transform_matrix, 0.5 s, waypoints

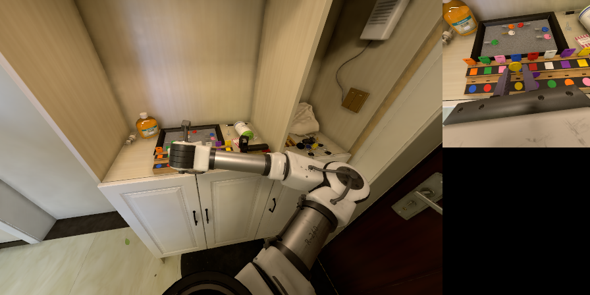R 728 12 91, 82 -1 -57, 5 -99 9, 25. Base. Head -12 38. Camera 254 -18 457, 77 -17 -61, -21 -98 0
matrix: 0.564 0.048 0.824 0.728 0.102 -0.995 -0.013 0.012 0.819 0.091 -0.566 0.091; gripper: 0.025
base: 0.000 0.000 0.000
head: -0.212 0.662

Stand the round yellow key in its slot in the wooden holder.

matrix: 0.496 -0.043 0.867 0.725 -0.027 -0.999 -0.035 0.014 0.868 -0.006 -0.497 0.082; gripper: 0.000
head: -0.213 0.662
